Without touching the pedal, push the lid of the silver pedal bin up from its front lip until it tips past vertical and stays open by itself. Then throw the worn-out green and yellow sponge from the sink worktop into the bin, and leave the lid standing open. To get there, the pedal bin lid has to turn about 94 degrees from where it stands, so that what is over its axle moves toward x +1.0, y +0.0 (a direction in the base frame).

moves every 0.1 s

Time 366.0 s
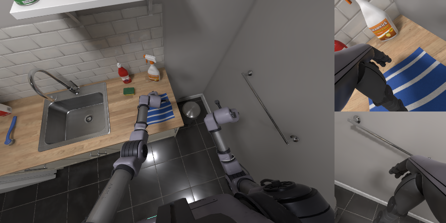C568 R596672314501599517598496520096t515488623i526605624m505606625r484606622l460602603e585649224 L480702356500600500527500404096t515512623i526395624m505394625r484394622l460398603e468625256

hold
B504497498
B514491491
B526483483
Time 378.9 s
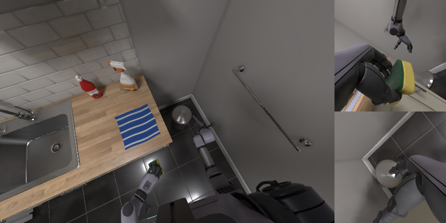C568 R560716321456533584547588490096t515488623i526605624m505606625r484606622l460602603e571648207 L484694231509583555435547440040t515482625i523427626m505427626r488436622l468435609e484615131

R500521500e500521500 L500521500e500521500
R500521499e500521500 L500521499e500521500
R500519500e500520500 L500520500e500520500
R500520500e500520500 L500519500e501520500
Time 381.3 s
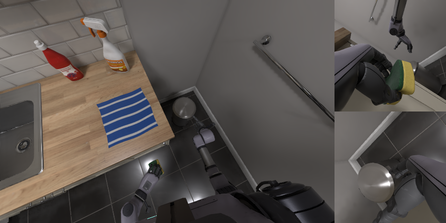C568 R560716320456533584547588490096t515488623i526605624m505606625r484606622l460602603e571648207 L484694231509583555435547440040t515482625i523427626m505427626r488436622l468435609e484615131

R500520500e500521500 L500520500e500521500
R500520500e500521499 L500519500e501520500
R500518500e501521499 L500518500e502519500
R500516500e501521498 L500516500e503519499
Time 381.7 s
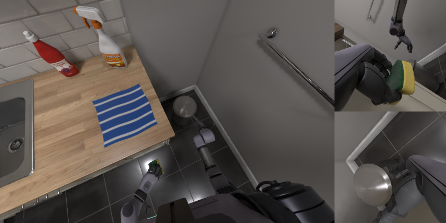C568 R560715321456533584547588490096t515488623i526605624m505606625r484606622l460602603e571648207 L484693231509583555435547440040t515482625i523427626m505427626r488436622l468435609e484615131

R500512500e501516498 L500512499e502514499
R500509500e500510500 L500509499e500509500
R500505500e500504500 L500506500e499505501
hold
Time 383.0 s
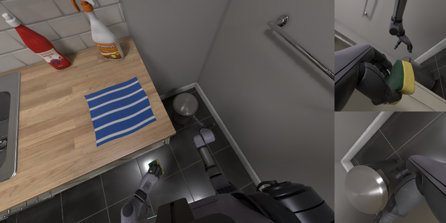C568 R560716320456533584547588490096t515488623i526605624m505606625r484606622l460602603e571648207 L484694231509583555435547440040t515482625i523427626m505427626r488436622l468435609e484615131

R500523500e500522501 L500522500e500522500
R500522500e500521500 L500522500e500522500
R500521500e500521500 L500521500e500522500
R500520500e500520500 L500520500e500521500
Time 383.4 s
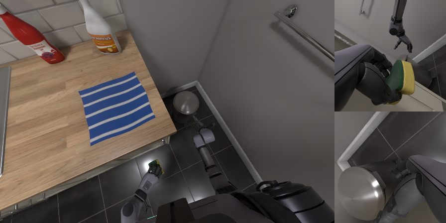C568 R560716321456533584547588490096t515488623i526605624m505606625r484606622l460602603e571648207 L484694231509583555435547440040t515482625i523427626m505427626r488436622l468435609e484615131

R500521500e500521500 L500521500e500521500
R500520500e500521500 L500520500e501520500
R500519500e500521499 L500519500e501520500
R500516500e501520498 L500515500e503518499
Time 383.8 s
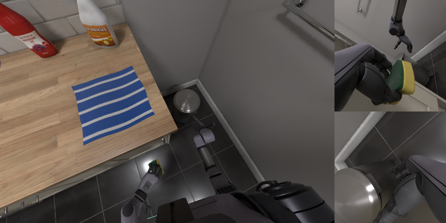C568 R560715321456533584547588490096t515488623i526605624m505606625r484606622l460602603e571648207 L484694231509583555435547440040t515482625i523427626m505427626r488436622l468435609e484615131

R500510499e501514498 L500509500e503512499
hold
hold
hold
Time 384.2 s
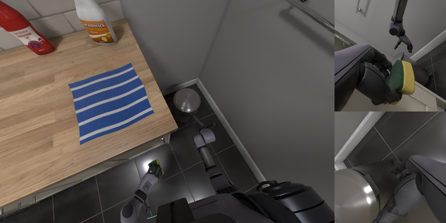C568 R560714320456533584547588490096t515488623i526605624m505606625r484606622l460602603e571649206 L484692231509583555435547440040t515482625i523427626m505427626r488436622l468435609e485615131

hold
hold
R499506504
R497512509
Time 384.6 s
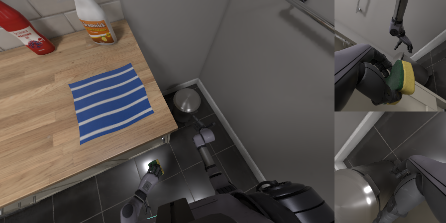C568 R560716322456533584547588490096t515488623i526605624m505606625r484606622l460602603e571649207 L484692231509583555435547440040t515482625i523427626m505427626r488436622l468435609e485615131

R493518518
R489521526
R488516528
R489508525
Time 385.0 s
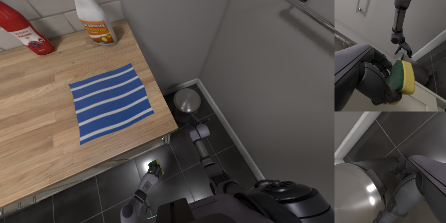C568 R556723332456533584547588490096t515488623i526605624m505606625r484606622l460602603e566651219 L484692231509583555435547440040t515482625i523427626m505427626r488436622l468435609e485615131

R492503519
R494500515499500499500
R494497513
R494493512
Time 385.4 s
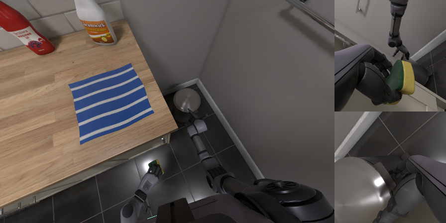C568 R553722339457534583548587490096t515488623i526605624m505606625r484606622l460602603e563652227 L484692231509583555435547440040t515482625i523427626m505427626r488436622l468435609e485615131

R497489507
R499485503
R500482501
R500480501
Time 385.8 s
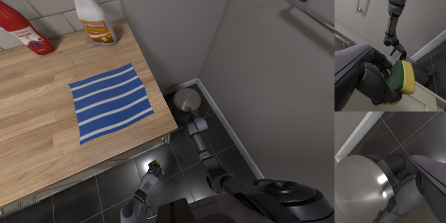C568 R552716340457534583548587489096t515488623i526606624m505606625r484606622l460602603e563652226 L484692231509583555435547440040t515482625i523427626m505427626r488436622l468435609e485615131

R500476502
R499472503
R498465506i500498501
R496459510
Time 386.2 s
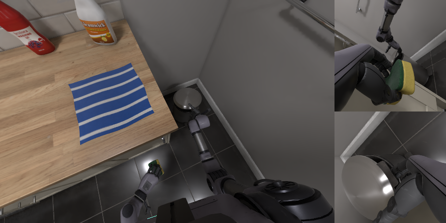C568 R552702341457534583548587489096t515488623i526606624m505606625r484606622l460602603e563651224 L484692231509583555435547440040t515482625i523427626m505427626r488436622l468435609e485615131

R494455516
R492454521
R489454525501500501500
R488456528
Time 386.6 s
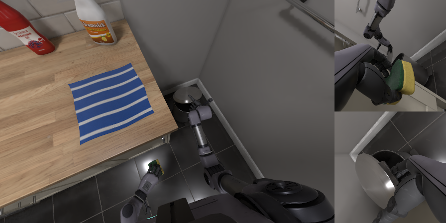C568 R548683350457534584547588489096t515488623i526606624m505606625r484606622l460602603e560651230 L484692231509583555435547440040t515482625i523427626m505427626r488436622l468435609e485615131

R487460531
R486461534500500500500
R484464536
R484467538
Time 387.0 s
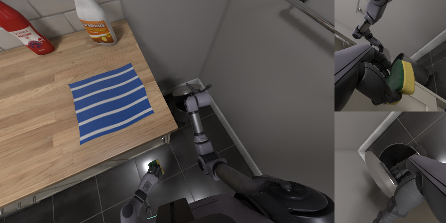C568 R542667364457534583547588489096t515488623i526606624m505606625r484606622l460602603e554649245 L484692231509583555435547440040t515482625i523427626m505427626r488436622l468435609e485615131

R482470541
R482476541500501501500
R482480540
R484484538
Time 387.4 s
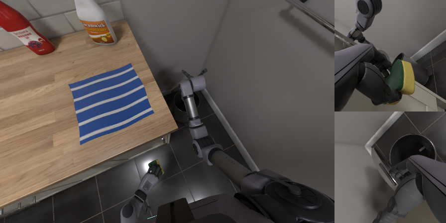C568 R535657381457534584546588488096t515488623i526606624m505606625r484606622l460602603e547641263 L484692231509583555435547440040t515482625i523427626m505427626r488436622l468435609e485615131

R485489534
R487492530
R488495526
R490497523
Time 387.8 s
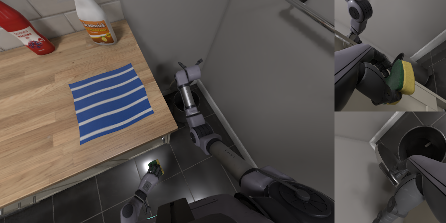C568 R529654393457534584546588488096t515488623i526605625m505606625r484606622l460602603e543632276 L484692231509583555435547440040t515482625i523427626m505427626r488436622l468435609e485615131

R491498520
R492499518
R494500513i500501500
R496500509
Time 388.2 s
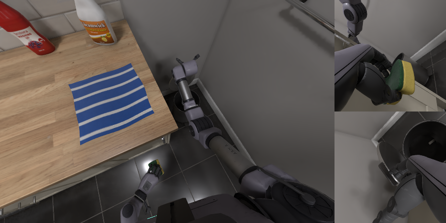C568 R526654400457534584546588488096t515488623i526605625m505606625r484606622l460602603e541626282 L484692231509583555435547440040t515482625i523427626m505427626r488436622l468435609e485615131

hold
R500500501
hold
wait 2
R503502495
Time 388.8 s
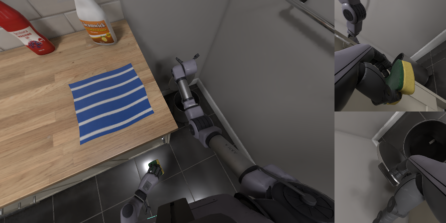C568 R526654401457534584546588488096t515488623i526604625m505606625r484606622l460602603e541625283 L484692231509583555435547440040t515482625i523427626m505427626r488436622l468435609e485615131

R506504488499499499500
R511511477497499497500
R515518468495499496500
R517524462494498494500
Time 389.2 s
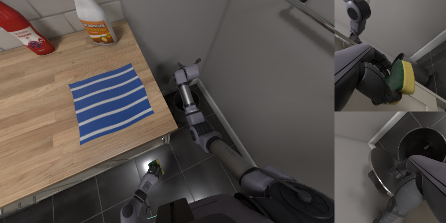C568 R530659392457539582549586485096t515488623i526604625m505606625r484606622l460602603e543632276 L484692231509583555435547440040t515482625i523427626m505427626r488436622l468435609e485615131

R519527459493497493500
R519528458491497492500
R518527459491497492500
R517526458490497492500
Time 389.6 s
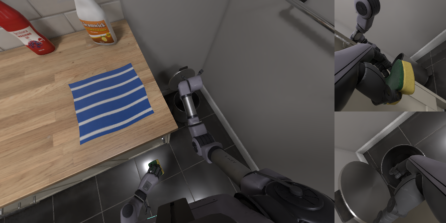C568 R538670374459553575559577478096t515488623i526604625m505606625r484606622l460602603e547641264 L484692231509583555435547440040t515482625i523427626m505427626r488436622l468435609e485615131

R517526456490496492500
R517524455490496492500
R517523455489496492500
R516521455489496492500
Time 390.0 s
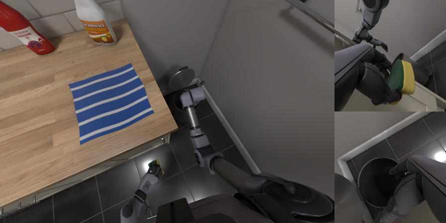C568 R546681354462568563569566471096t515488623i526604625m505606625r484606622l460602603e550646251 L484692231509583555435547440040t515482625i523427626m505427626r488436622l468435609e485615131

R514520454489496492500
R511517455489496492500
R507514461491496493500
R501509473494496495500
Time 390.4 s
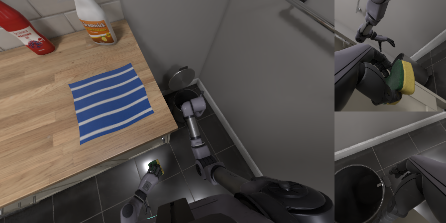C568 R551689335467580550578553466096t515488623i526604625m505606625r484606622l460602603e550649239 L484692231509583555435547440040t515482625i523427626m505427626r488436622l468435609e485615131

R497504485496497497500
R496501494498499498500
hold
hold
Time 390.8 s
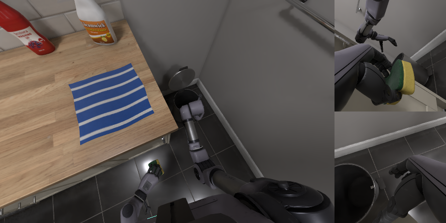C568 R550691330469583546581549467096t515488623i526604625m505606625r484606622l460602603e548649236 L484692231509583555435547440040t515482625i523427626m505427626r488436622l468435609e485615131

hold
B499499499
B498493492
B496481478
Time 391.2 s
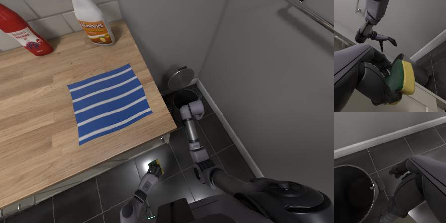C568 R549691330469583546580549466096t515488623i526604625m505606625r484606622l460602603e548649236 L484692231509583555435547440040t515482625i523427626m505427626r488436622l468435609e485615131

B492466463
B489453449
B486446441
B485441435
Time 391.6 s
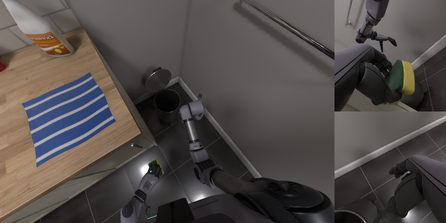C567 R550690331469583546581549467096t515488623i526604625m505606625r484606622l460602603e544649236 L484692231509583555435547440040t515482625i523427626m505427626r488436622l468435609e483615130

B485442436
L498500498 B486445439
B488453447
B490462457
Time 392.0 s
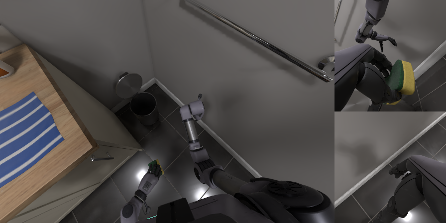C568 R550690331469583546581549467096t515488623i526604625m505606625r484606622l460602603e545649236 L485692231509583555435547440040t515482625i523427626m505427626r488436622l468435609e483615130

B493475472
B497489488
hold
hold
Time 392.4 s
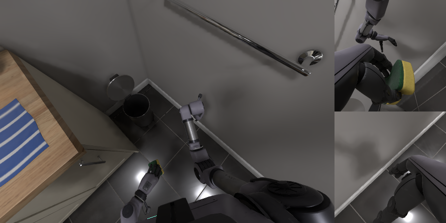C568 R550691330469583546581549467096t515488623i526604625m505606625r484606622l460602603e549649236 L484692231509583555435547440040t515482625i523427626m505427626r488436622l468435609e485615131

hold
hold
hold
hold
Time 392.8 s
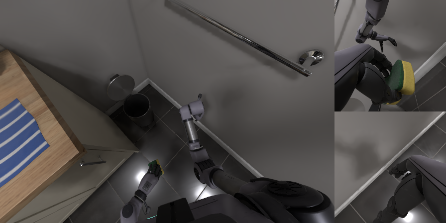C568 R550691330469583546581549467096t515488623i526604625m505606625r484606622l460602603e548649236 L484692231509583555435547440040t515482625i523427626m505427626r488436622l468435609e484615131

hold
hold
hold
L498504505501498499500
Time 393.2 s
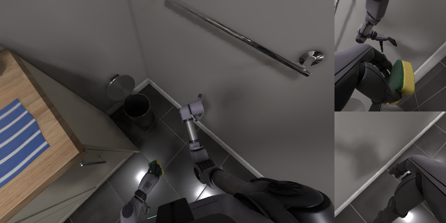C568 R550691330469583546581549467096t515488623i526604625m505606625r484606622l460602603e548649236 L484693231509583555436547440040t515482625i523427626m505427626r488436622l468435609e485615131

L494508512502496498500
L488514523503492497500
L483517533504488496500
L479518540505485496500
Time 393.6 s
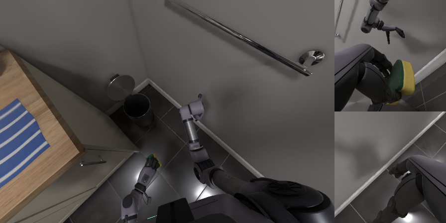C568 R550691330469583546581549467096t515488623i526604625m505606625r484606622l460602603e548649236 L478699242505579561447554434040t515482625i523427626m505427626r488436622l468435609e480623135

L476518544505483496500
L475515546504482495500
L475512548504481495500
L475509550503481495500
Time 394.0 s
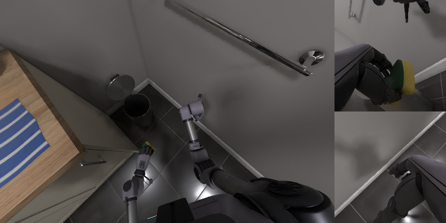C568 R550691330469583546581549467096t515488623i526604625m505606625r484606622l460602603e548649236 L467705263494576565470561427040t515482625i523427626m505427626r488436622l468435609e475635148

L476508549502482495500
L476506550502482495500
L478505550502482495500
L479504552501483494500
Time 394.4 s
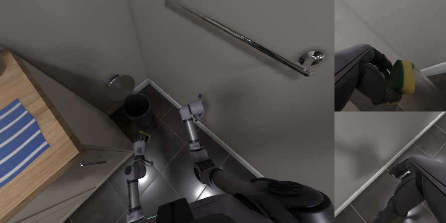C568 R550691330469583546581549467096t515488623i526604625m505606625r484606622l460602603e548649236 L457708284483575564495564424040t515482625i523427626m505427626r488436622l468435609e473644164

L480503553500483493500e496516546
L483502553500485493500e494513546
L483502554499486493500e496511551
L484501555498487493500
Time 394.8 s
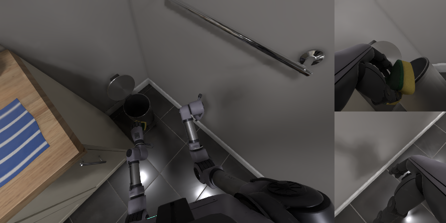C568 R550690330469583546581549467096t515488623i526604625m505606625r484606622l460602603e548649236 L448709307478577559519563425040t515482625i523427626m505427626r488436622l468435609e471650184

L485500555498488493500
L485499554498489494500
L485498554498490494500
L485497554498491495500
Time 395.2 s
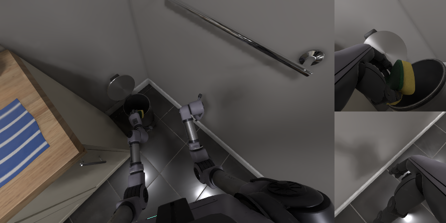C568 R550690330469583546581549467096t515488623i526604625m505606625r484606622l460602603e548649236 L442709331477581554536558427040t515482625i523427626m505427626r488436622l468435609e467650209

L484496553498492496500
L484495550499494498500
L486496543500496499500
L492498528
